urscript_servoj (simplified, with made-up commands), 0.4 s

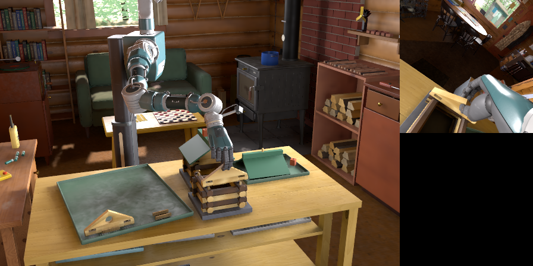R joints 22 69 -11 68 39 -69 53, 485 -691 185, 0 1 -100, 43 -90 -1, 9, tips 15 34 124, 24 59 125, 6 58 126, -10 42 56, -22 42 51. Torso joints 781. Base. Camera 612 -2088 810, -14 93 -34, 99 14 -2
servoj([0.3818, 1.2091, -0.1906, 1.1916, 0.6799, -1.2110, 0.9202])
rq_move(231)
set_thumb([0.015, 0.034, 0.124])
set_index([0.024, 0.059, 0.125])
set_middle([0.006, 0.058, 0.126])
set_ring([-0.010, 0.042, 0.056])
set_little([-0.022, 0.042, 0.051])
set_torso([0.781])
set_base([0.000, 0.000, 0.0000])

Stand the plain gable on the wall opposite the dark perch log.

servoj([0.4124, 1.1962, -0.2190, 1.1739, 0.6481, -1.2183, 0.8967])
rq_move(255)
set_thumb([0.016, 0.051, 0.119])
set_index([0.023, 0.051, 0.123])
set_middle([0.006, 0.049, 0.122])
set_little([-0.021, 0.041, 0.051])
set_base([0.000, 0.000, -0.0003])
